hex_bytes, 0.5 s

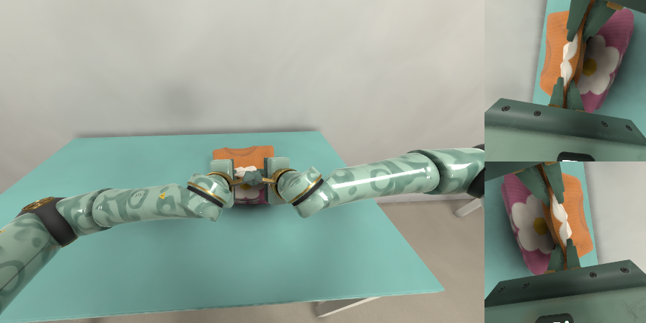R 56 352 342, -29 57 77, -3 -81 59, 7. L -29 353 338, 18 57 80, 4 81 -58, 9. Base. Head -3 41. Camera 462, 0 66 75, 100 0 0

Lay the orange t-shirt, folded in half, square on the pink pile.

7F6A5381E8D97F882FF548035A98177238087C0ECF800800800800800
